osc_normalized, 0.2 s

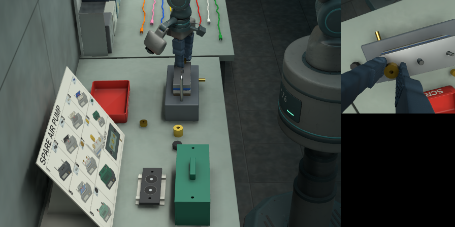R 471 -202 131, 0 0 -100, 78 62 0, 23. Camera 965 1348 1146, -22 -77 -60, -95 30 -2

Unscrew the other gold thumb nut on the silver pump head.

[-0.026, 0.020, 0.000, 0.000, -0.010, 0.675, 1.00]
